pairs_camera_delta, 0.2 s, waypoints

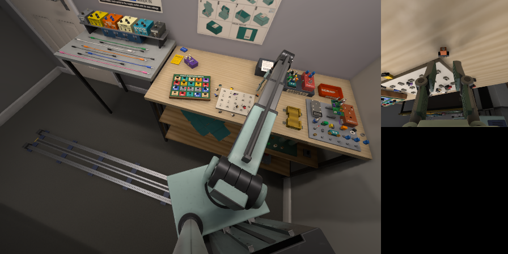R 492 -255 990, -32 68 65, 66 65 -36, 29. Base. Camera 790, 0 -49 -87

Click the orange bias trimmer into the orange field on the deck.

position x=-1 y=+7 z=+13 rotation rx=+0.0 ry=+0.5 rz=+0.9 | base forward=+0 left=+0 turn_left=+0.0
